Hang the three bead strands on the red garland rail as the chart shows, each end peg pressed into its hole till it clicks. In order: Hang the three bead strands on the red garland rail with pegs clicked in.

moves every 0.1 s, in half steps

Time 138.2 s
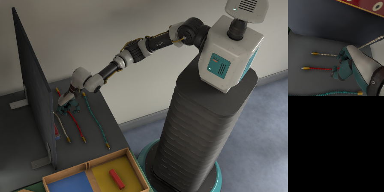C550 R462896537528593476404525486014t517526607i517568607m506543574r490540566l478539559e536842603

R509536446466456535500
R497538448470460532500
R490534455475464524500
R490522467484472514500
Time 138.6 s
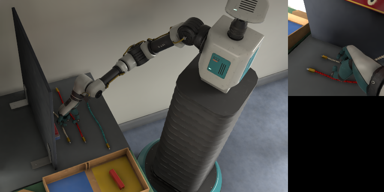C550 R462903528519592466408504460014t517526607i517568607m506543574r490540566l478539559e540846602

hold
hold
hold
R503504477500500500500
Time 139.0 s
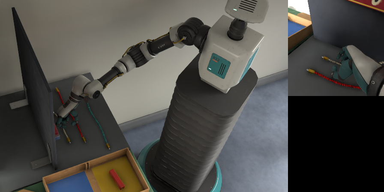C550 R461904526518592464411500455014t517526607i517568607m506543574r490540566l478539559e539847600

R504516455
R504528443
R504532451500500500500
R503530465
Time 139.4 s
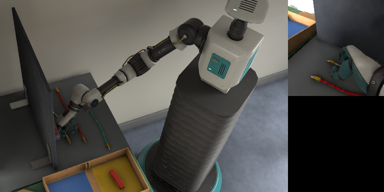C550 R461910516519591464411500454014t517526607i517568607m506543574r490540566l478539559e541850588

R503526479
R503518492
R503512496
R504504497
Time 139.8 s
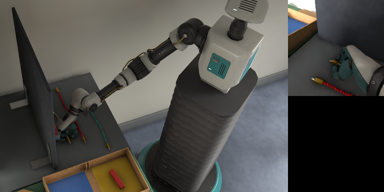C550 R461914514519591464411500454014t517526607i517568607m506543574r490540566l478539559e541851583

hold
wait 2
Rt501505500i501495501
hold
Ri501495500
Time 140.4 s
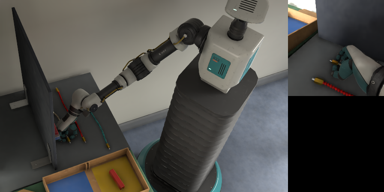C550 R461915514518592464411500454009t517530607i518564608m506543574r490540566l478539559e541851582

Ri500494500
Rt500501500i500495500
Rt500502500i501495500
Rt500503500i501494500
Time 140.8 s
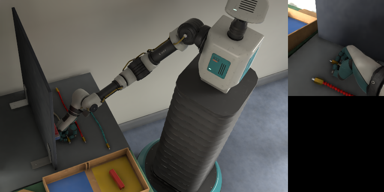C550 R461915514518592464411500454004t518532607i518559608m507543574r490540566l478539559e541851582

R502498500i500499500
Rt500503498i500496497
Rm500500498r500501498l501501498
Rt500504498i501495498m500500497
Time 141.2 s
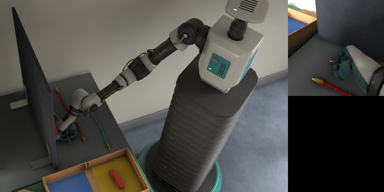C550 R461915514518592464411500454002t518533606i518557608m507543573r490540565l479539559e541851582

Rr500500497l500500498
Rt500505498i501495498m500500498r500500498l500500498
Ri501494497m500501498r499500498
Rt500506497m500500498r499501498l500501498
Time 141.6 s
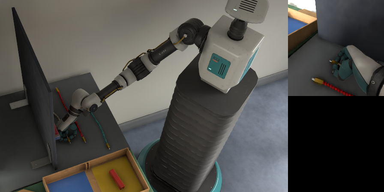C550 R461915514518592464411500454002t518533607i519557608m507544570r490541562l479540556e541851582

R504494501500502500500i501493496m500500498r500501498
R513482506502508500500t501507496m500500498r500501498l500500498
R524466511506516501500t501508496i502492496m500501498
R532446514508532497500t501507496m500500497r500501498l500501498
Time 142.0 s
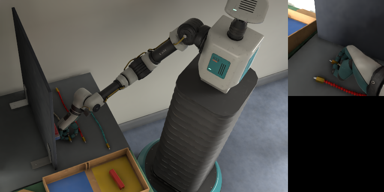C550 R462913514518592465409501457002t518534607i518557608m507544568r490542560l478540554e544852586

R535434518505546491500t501508496m500500497r500501497
R529430518502556484500t501509495i501490494m500500497l501501498
R518432516499560480500t501510495m500501498r500501498
R507432509499562480500t501512494i502488493l500500499
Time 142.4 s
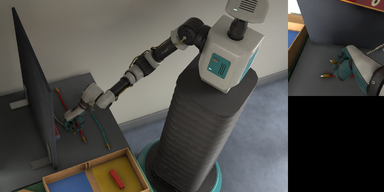C550 R468900518512592462401510493002t518534606i518557608m507544564r490543557l479541552e548854592

R501428504500562484500
R498422498499562496500t501513494i503487493
R495416495501564506500t501513493
R493418493501564508500
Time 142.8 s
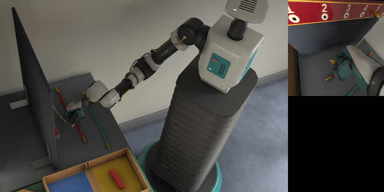C550 R467887519502591458406515529002t518534607i518556609m507545563r490543556l478541551e548855586

R487422490499564504500
R480434485497564496500
R473440479499564492500
R468440474503562494500
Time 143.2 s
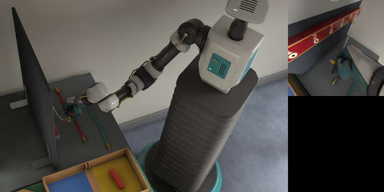C550 R462872517481590462431515571002t518534606i518556609m507545563r490543556l478541551e546853567

R466440470506556499500
R470446474507542507500
R475456481508530513500t501511495i503488493m500500499r500500499l500501499
R489474491t500507497i502492495
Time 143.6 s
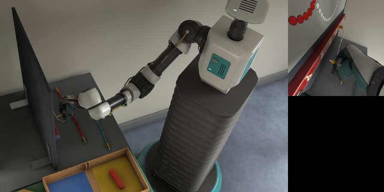C550 R455863512468591473455510589002t518534606i518556609m507545563r490543556l478542551e542844549

R496486497501506506500t500505497i502493495
hold
hold
hold
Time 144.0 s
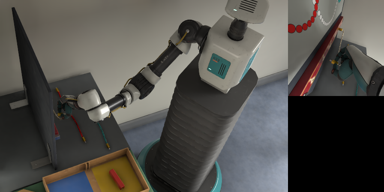C550 R454861512465590475458509590002t518534606i519557609m507545563r490543556l478542550e541843548

hold
R504496501
hold
hold
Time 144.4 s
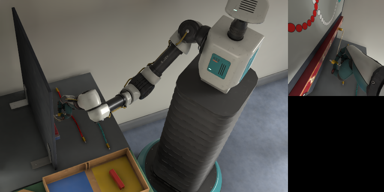C550 R454861512465590475458509590002t518534606i519557609m507545563r490543556l478542550e542843548

hold
hold
hold
R491502495
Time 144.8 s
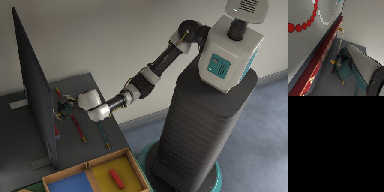C550 R454861512465590475458509590002t518534606i519557609m507545563r490543556l478542550e542843548

R480508489502500500500
R478506489
R485500490
R491496495
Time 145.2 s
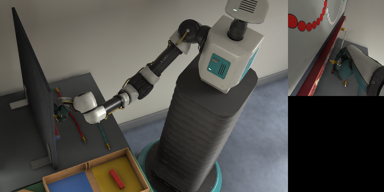C550 R450863510466591475458508590002t518534606i519557609m507545563r490543556l478542550e540840545

R496494497t501505498
R496494499
R498494498
R500492498
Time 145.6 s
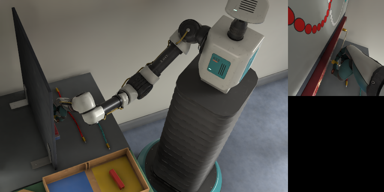C550 R449863509466591475458508590002t518534607i519557608m507545563r490543556l478542550e539839544

R500488500
R500484500t500506497
R500482500t501508496i501491495
Rt501509495i501490494
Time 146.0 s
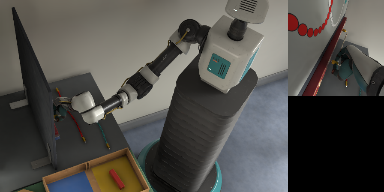C550 R448862509466591476458508590002t517534607i519557609m507545563r490543556l478542550e539838544

Rt502510495i502489493
Rt503512494i503488492
Rt502513493i502486491
hold
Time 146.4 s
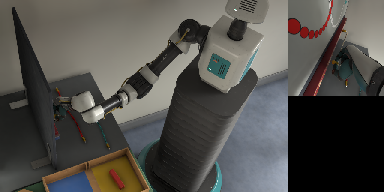C550 R448861509466591475458508590002t517534607i518557609m507545563r490543556l478542550e538838544

Rt503513493
hold
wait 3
R500492500t504519489i504482487l501499501
R498492498t504521487i505480485
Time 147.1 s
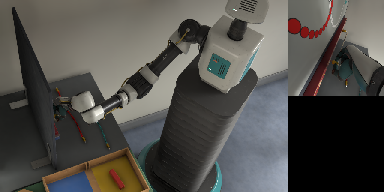C550 R448861509466591476458508590002t517534607i518557609m507545563r490543556l478542551e538838544

R496492497t504522486i505479484
R496492497
R493492495
R493492495
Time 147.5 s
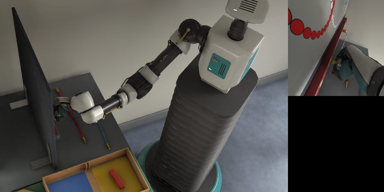C550 R448861509466591476458508590002t516534607i518557609m507545563r490543556l478541551e538837543

R493492495
R493492495
R493492495
R493492495
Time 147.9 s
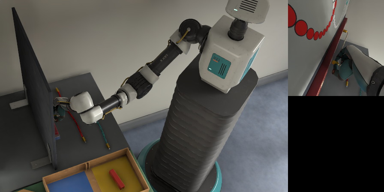C550 R447861508466591476458508590002t516534607i518557609m507545563r490543556l478541551e538836542

R493492495
hold
hold
hold
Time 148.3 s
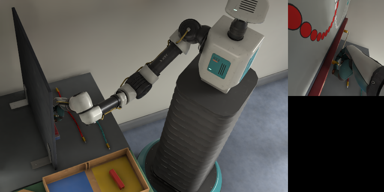C550 R446861508466591476458508590002t516534607i518557609m507545563r490543556l478541551e537836542

hold
R502492500t505520488i504481487
R506492501t502510495i502490495
R510488503t500499500i500501500
